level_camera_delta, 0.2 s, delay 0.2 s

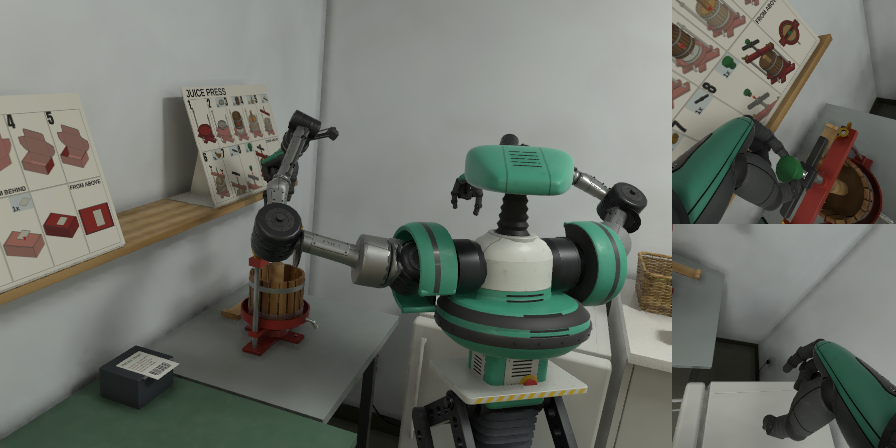R 410 407 1651, 1 100 0, -61 0 79, 41, tips 15 8 124, 15 85 125, 7 44 74, -10 40 66, -22 39 60. L -114 365 1494, 0 100 1, 61 0 -79, 19, tips 15 -22 124, 15 -66 125, 7 -45 64, -10 -42 56, -22 -41 51. Base. Camera 775, 2 28 96, 100 -7 0

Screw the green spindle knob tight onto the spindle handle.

R500500499500500500499t500500500i500499500m500500500r500500499l500500500 L499505501501500500485t501485497i502515496m500500500r500500500l500500500 B500500500
